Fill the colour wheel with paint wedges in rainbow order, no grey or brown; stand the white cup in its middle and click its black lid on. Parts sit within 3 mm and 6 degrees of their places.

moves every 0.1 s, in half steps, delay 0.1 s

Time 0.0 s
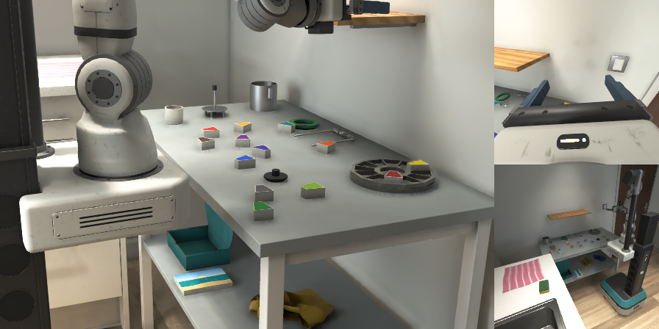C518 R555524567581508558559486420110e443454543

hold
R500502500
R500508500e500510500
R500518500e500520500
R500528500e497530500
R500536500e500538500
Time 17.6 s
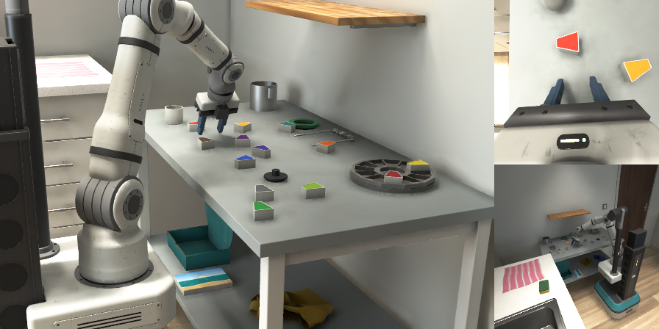C518 R476619700478587544590500544054e449527601

R500494500
R500486500
R500478500
R500472500
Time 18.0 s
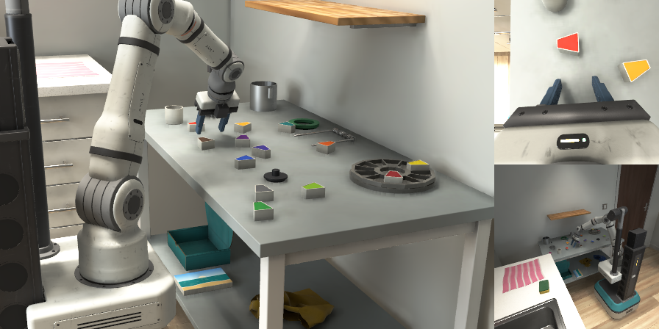C518 R476618700478587544590500544059e449527601

R500472500
R498478499
R500486500
R500492500
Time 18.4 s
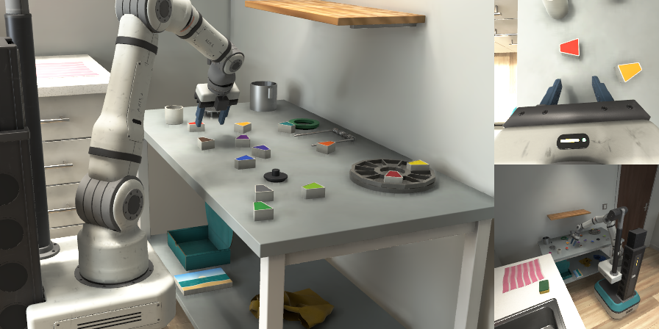C518 R476613700478587544590500544059e448526598

R500496500
hold
hold
hold
R489486514500502500500
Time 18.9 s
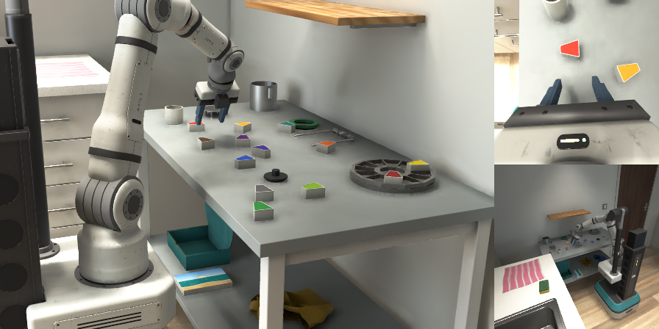C518 R476612700478587544590500544059e448526598

R476474535
R459478557498504499500
R451492571498506499500
R453504565
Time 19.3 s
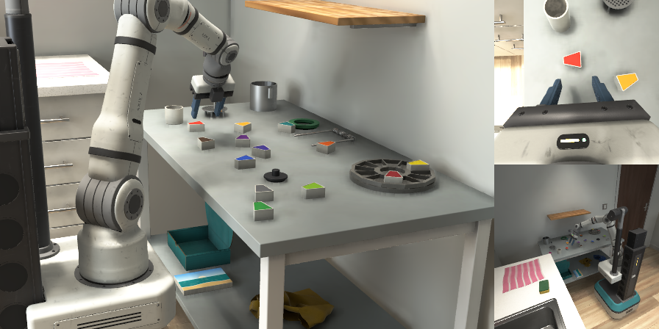C518 R472608706479587544591500542059e447526601

R465510549500504500500
R483510525
R493510510
R500506500
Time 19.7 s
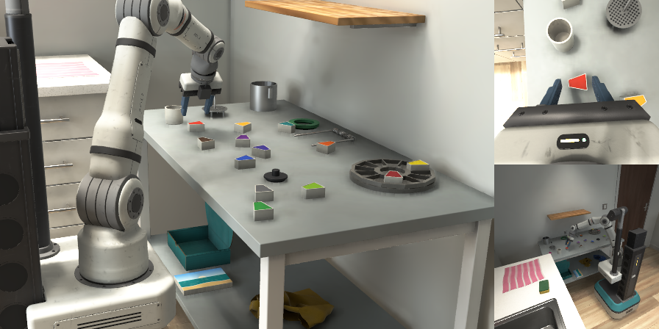C518 R465610717481588544592500540059e446529608

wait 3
R500500500
hold
hold
R501520498
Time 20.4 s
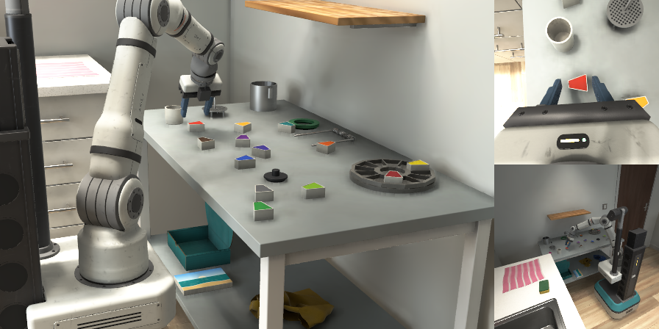C518 R465611717481588545592500540059e446529608

R503536500502498501500
R503538500
R501526498500500500478
R500514500
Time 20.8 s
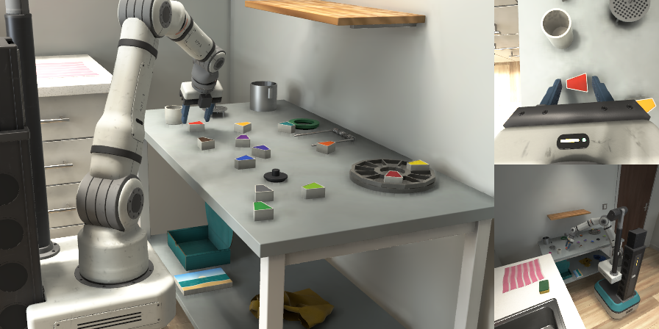C518 R465616717480587545591500540059e447530610

R500508500
hold
hold
hold
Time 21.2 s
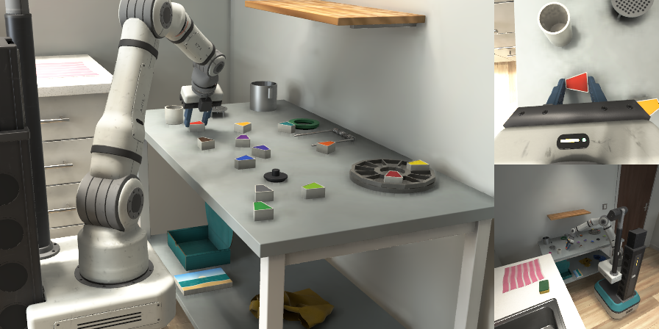C518 R465618716481587545592500540043e447530610

R500500500500500500493
R500500500500500500504
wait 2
R500480500
R504458495
R521436479500504500500
R546432460500510500500
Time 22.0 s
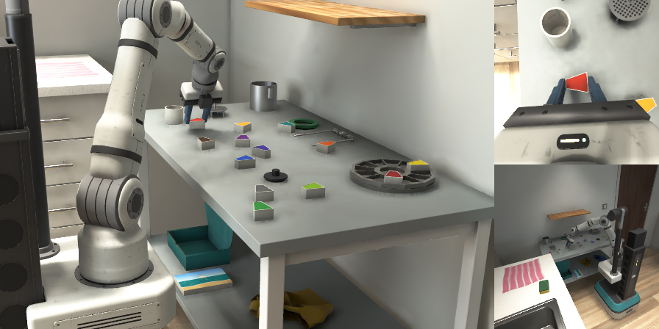C518 R465614716481587545592500540043e447530609

R573442437500518500500
R589462419500524500500
R599482410500528500500
R603492408500532500500
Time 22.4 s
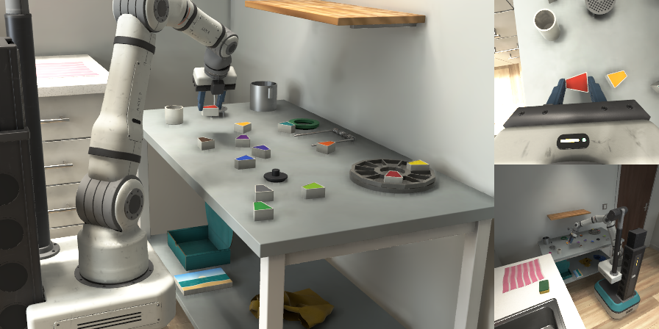C518 R478603704485587547596500529043e447525598

R605500409498534499500
R603500408498538499500
R604502406498540499500
R604500406500542500500
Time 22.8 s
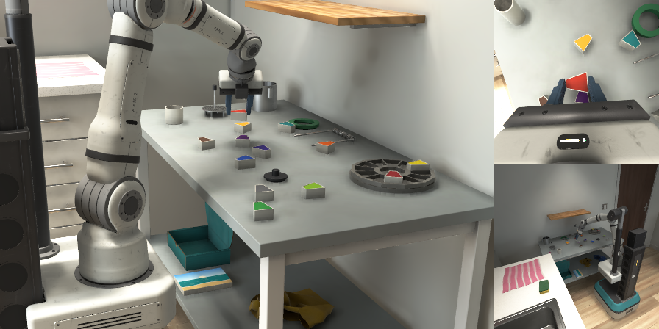C518 R499602685497587549600500506043e447523587

R606502407500544500500
R606500407498546499500
R606502404498546499500
R606500404498546499500
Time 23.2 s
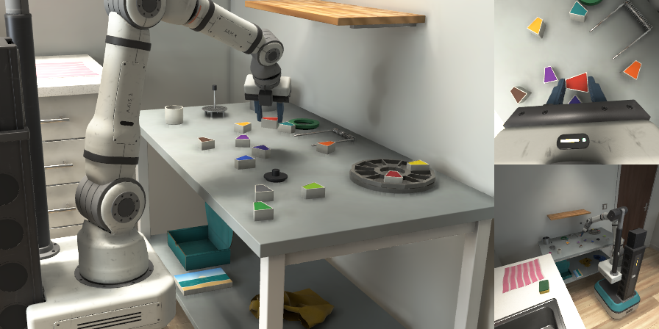C518 R520602666511587548597501476043e447522581

R606500404500548500500
R606500407498548499500
R607500406498546499500
R607502406498544499500
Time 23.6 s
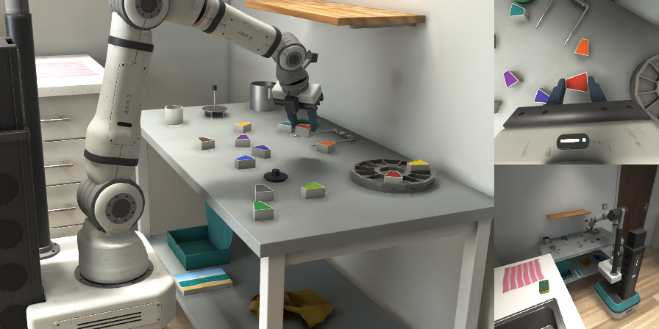C518 R541602646526587542584501446043e449522578

R607502406500544500500
R607502406500542500500
R607500406498540499500
R607500406498538499500
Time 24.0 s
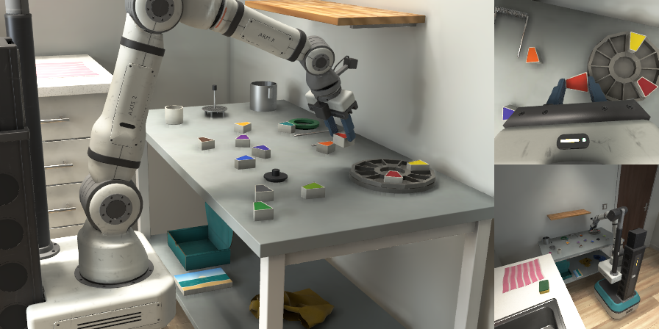C518 R565602624538587531562501421043e460524578

R603500410498534499500
R597502416498528499500
R584504426500524500500
R571504436501518498500
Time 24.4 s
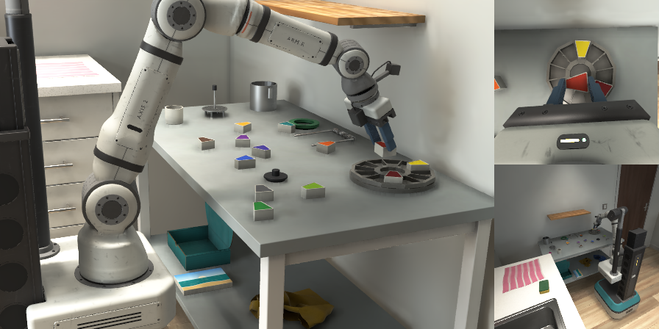C518 R584603606544588521543500410043e472528576

R554506453500512497500
R537510468498508499500
R519512485
R508512496500502500500
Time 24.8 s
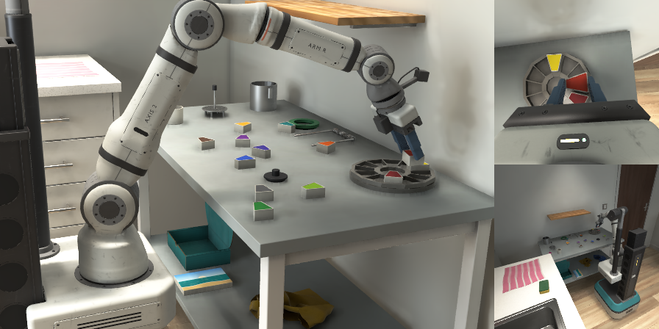C518 R594604598546587518536500407043e478531575

R500510500
R500508500
R500506500
hold
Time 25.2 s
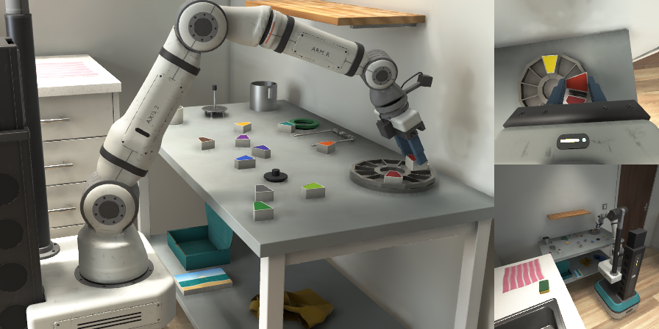C518 R595606597546587517535500406043e479532575

hold
hold
hold
R494492498
R488486496498502499500
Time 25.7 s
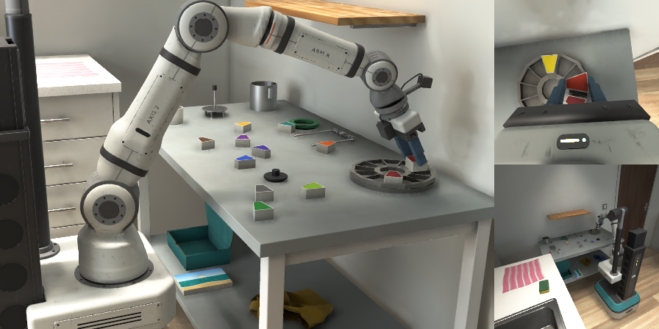C518 R595606597546587517535500406043e479531575

R482494494497504500500
R484508495
R490514497499502502500
R496512499
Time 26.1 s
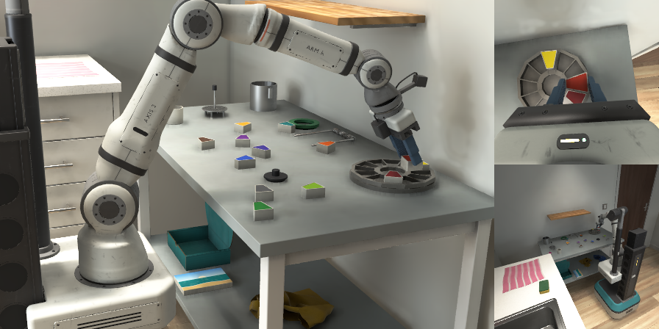C518 R592606596546588515533499406043e476530575

R500510500
R500510500
R500506500
hold
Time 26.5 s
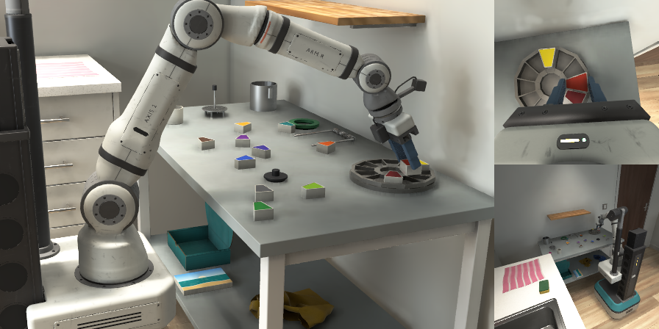C518 R591609596546588515533499406043e477530575

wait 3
R500502500
R500504500
R502506501
R500508500
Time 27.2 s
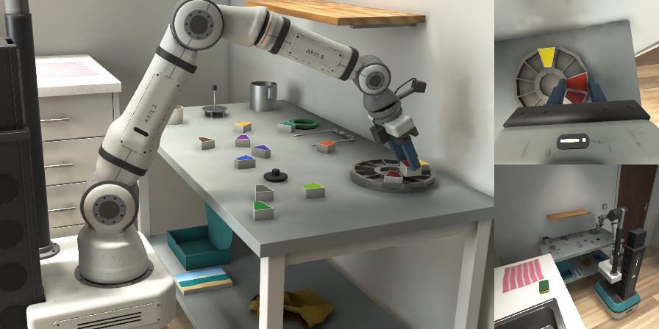C518 R592609596546588515533499406043e477531575

R500510500
R500510500
R500510500
R498512499
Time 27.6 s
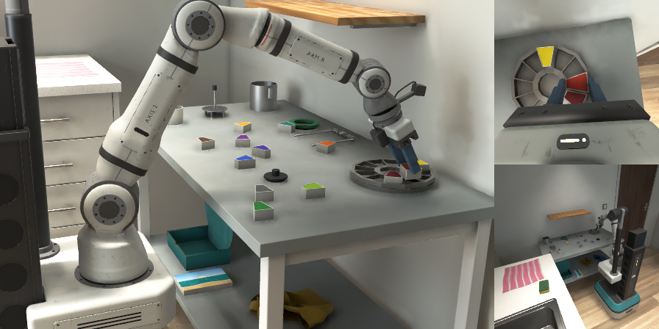C518 R592611596546588515533499406043e478531575

R498512499
R500510500
R500510500
R500510500
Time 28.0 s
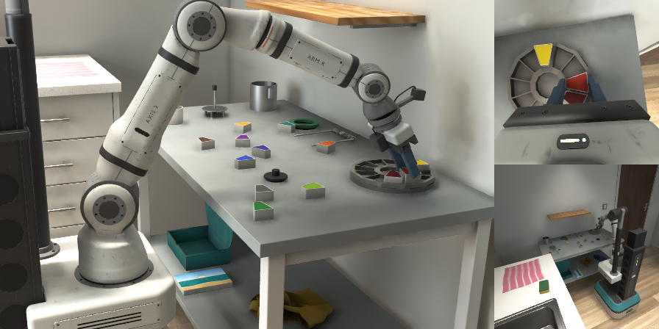C518 R592614596546588515533499406043e478531575

R500508500
hold
hold
R500500500500500500516
hold
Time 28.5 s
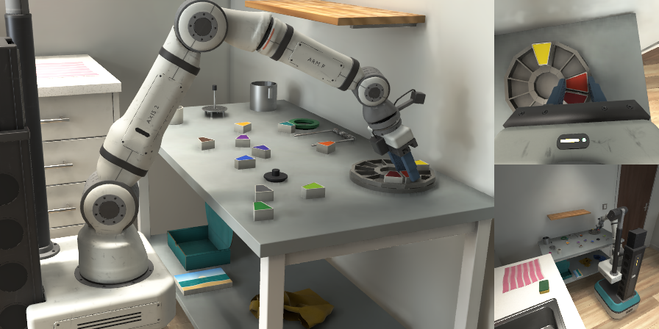C518 R592615596546588515533499406043e479531576

hold
hold
hold
hold
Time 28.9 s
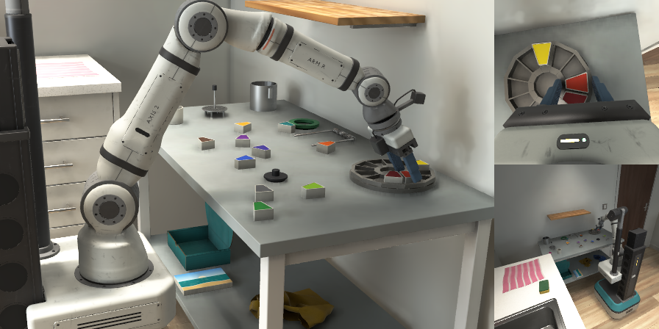C518 R592615596546588515533499406059e479532576

R498498499
R498486499
R497474498
R482464491500500503500
R460462480499500504500
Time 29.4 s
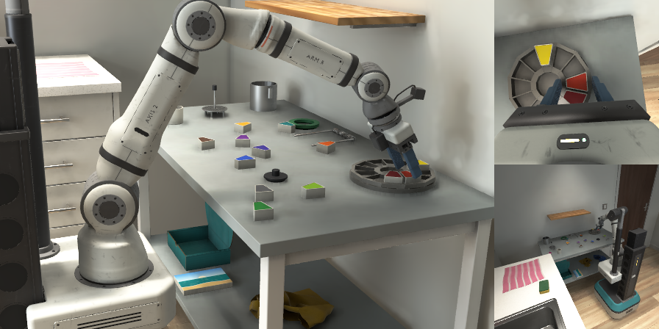C518 R591612596546588515533499406059e478531575

R427468460498500509500
R401480445496502515500
R381490435493502520500
R372496430492502524500
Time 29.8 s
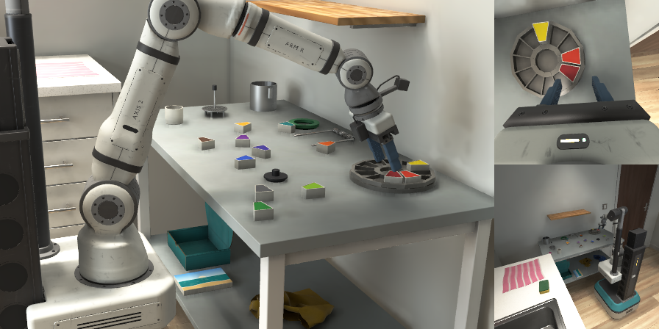C518 R575606587539591513532500405059e466526572

R367498427492502527500
R367500427491502528500
R367500427490502530500
R367500427490502530500
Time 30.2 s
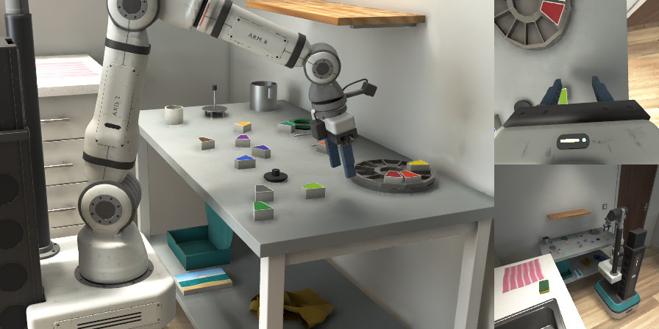C518 R548606573522597507531500405059e449521569

R369502428489502527500
R374504431492500524500
R389510438493500520500
R409516448493502515500
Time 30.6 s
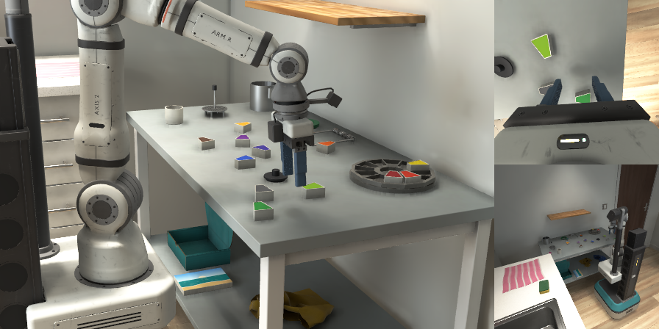C518 R522607559505600502530500405059e433520568

R435524463496502509500
R460528477498500506500
R481524488
R494514495
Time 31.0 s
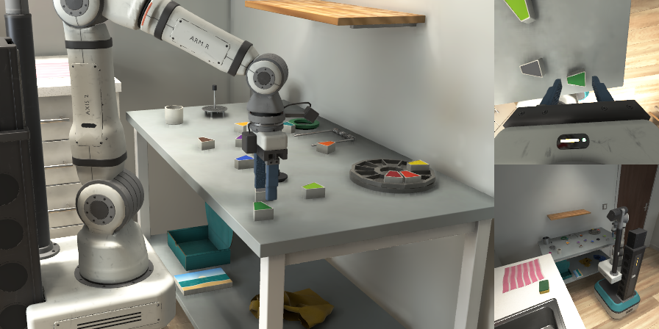C518 R510612553500600500529500404059e425520570

R500506500
R500504500
hold
hold
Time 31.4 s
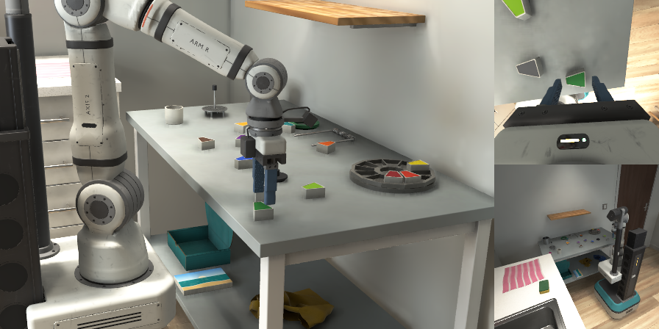C518 R510613552499600500529500404059e425520570

hold
R496508502499502502500
R490518503499504502500
R490526503
R496526502
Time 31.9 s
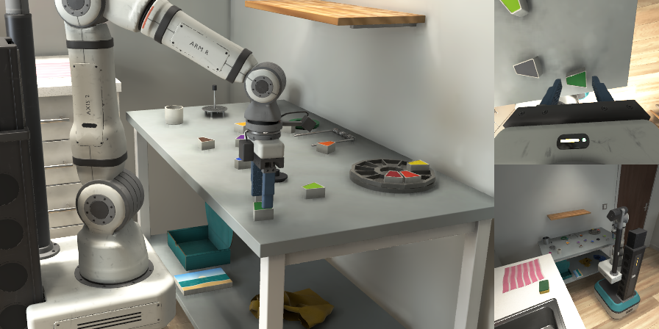C518 R508615553499600499528499404059e426520569

R500522500
R501516498498500499478
hold
R499504502500500500500
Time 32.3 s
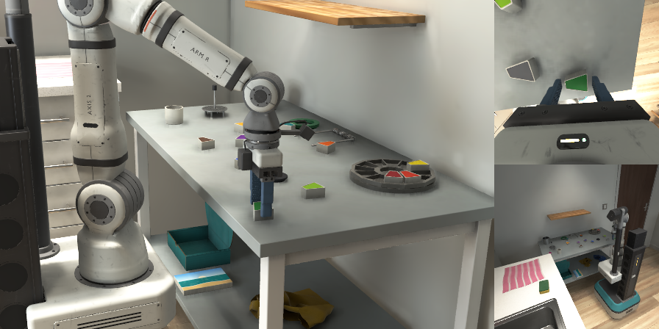C518 R508620553499600498528499404055e427520569

hold
R500502500
hold
R500502500500500500493
R500502500500500500504
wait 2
R503480502500498500500
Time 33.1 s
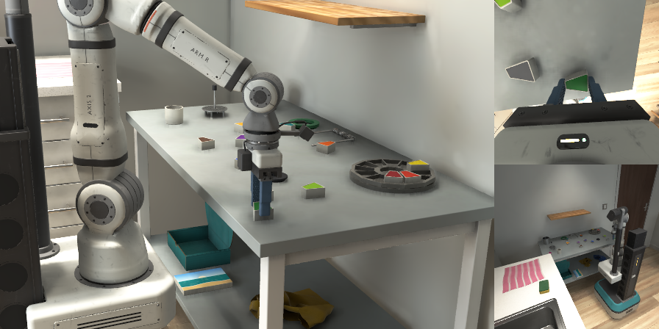C518 R508620553499600498528499404043e427520569

R508458509500494500500
R526446525500484500500
R547448544500470500500
R568462562502454501500
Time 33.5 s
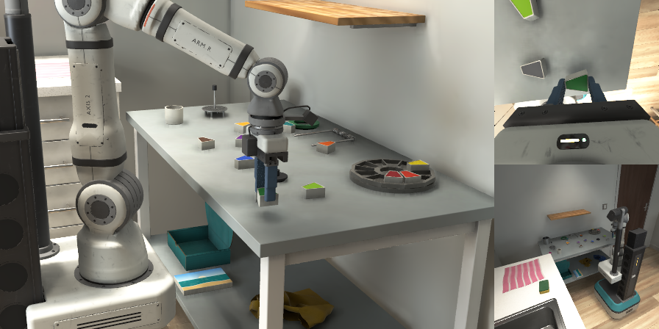C518 R512612556499600498535499406043e426520569

R575476573503440500500
R577488574503432500500
R574494571501428498500
R573498569501426498500
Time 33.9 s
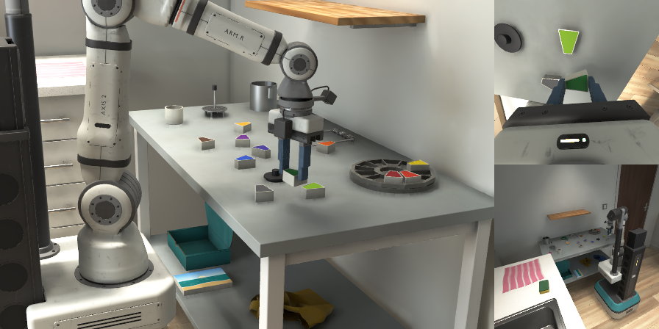C518 R527607570499600499571500429043e437520568

R572500565501426498500
R568502562503424500500
R566502562503422500500
R566500562501422498500
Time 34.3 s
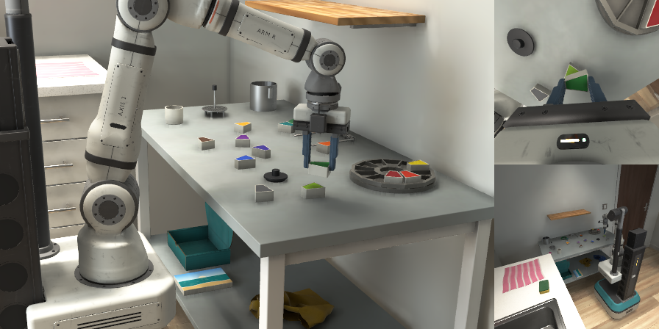C518 R542607583499600499597500476043e452522571

R566500562501424498500
R567500561500424500500
R567500561500422500500
R567500564501422498500
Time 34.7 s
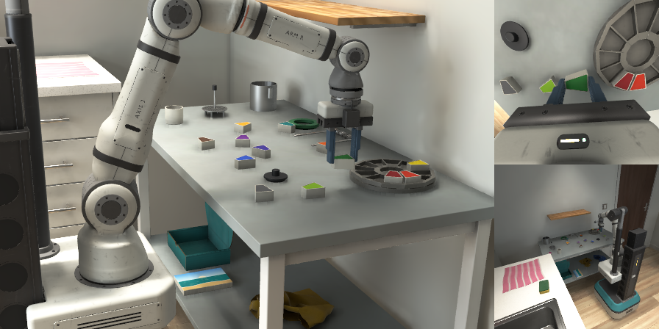C518 R556607596499600499595501530043e466526576

R567500564501424498500
R570500566500426500500
R570500566500426500500
R572502567500432500500
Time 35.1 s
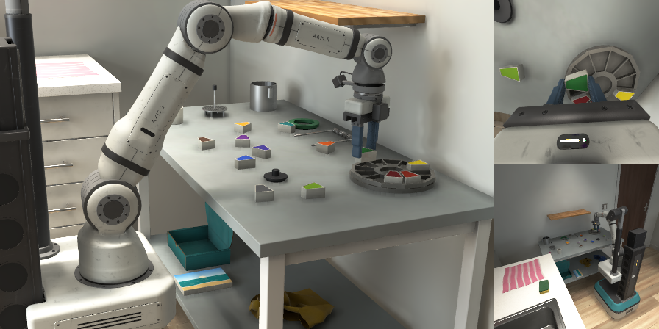C518 R570607609499600499566501575043e480533583

R570502563501438498500
R564504558501450498500
R554504551500460500500
R543506540500472500500
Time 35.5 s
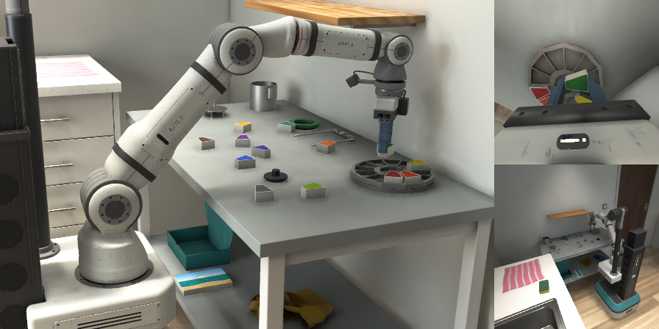C518 R585607623499600499528501596043e498548593

R531510529500480500500
R515510514
R505510506
R500508500
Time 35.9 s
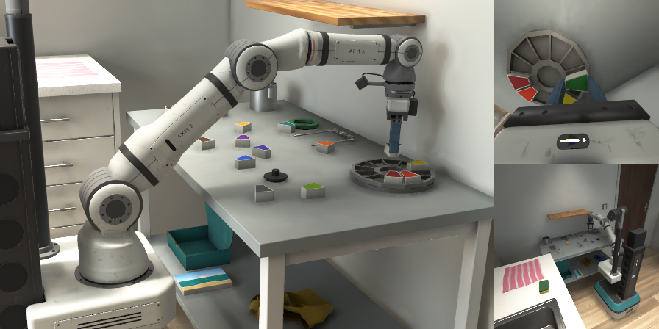C518 R589610627499600499519502598043e503554596

R498508499
R498506499
R500502500
hold
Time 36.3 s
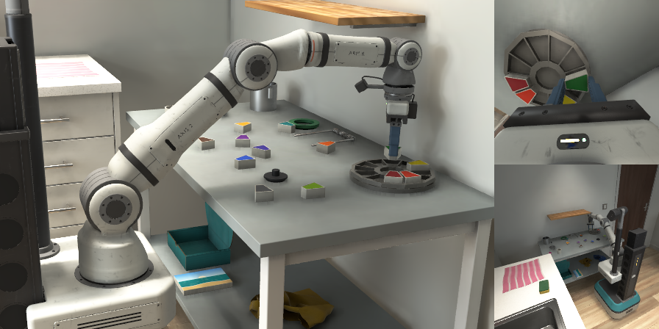C518 R589611627499600499520501598043e503554596

R500500500
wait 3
R500500497501500498500
R500504497
R498506496500498497500
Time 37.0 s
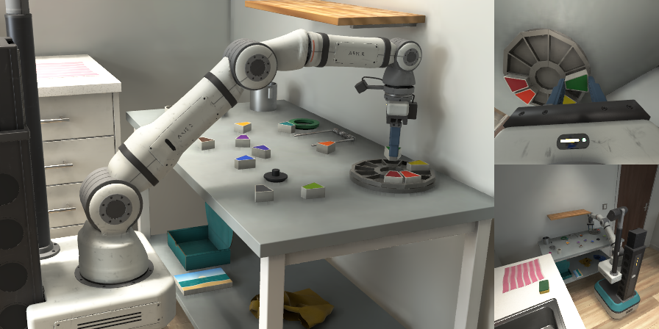C518 R589611626500600499520501598043e502554595

R498510499
R498510499
R500512500
R500512500
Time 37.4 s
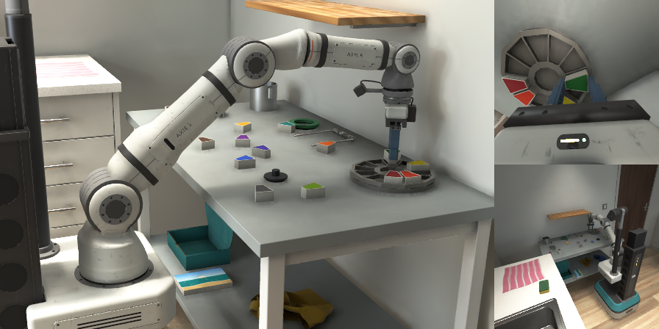C518 R589614626501600499519501598043e502553595

R500510500
R500510500
R500510500
R500508500
